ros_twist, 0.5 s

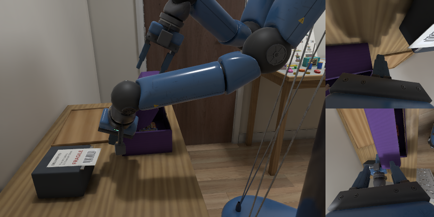R 528 101 1056, 44 8 -90, -89 -7 -44, 57. L 644 160 857, 37 -51 -78, 93 16 34, 0. Base. Camera 442 775 1211, 7 -92 -38, -100 -7 -3

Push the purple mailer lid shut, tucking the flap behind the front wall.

right_twist: {linear: {x: 0.006, y: 0.004, z: -0.016}, angular: {x: -0.08, y: 0.03, z: 0.12}}
right_gripper: {position: 0.057}
left_twist: {linear: {x: 0.000, y: 0.000, z: 0.000}, angular: {x: 0.00, y: 0.00, z: 0.00}}
left_gripper: {position: 0.000}
cmd_vel: {linear: {x: 0.000, y: 0.000}, angular: {z: 0.000}}
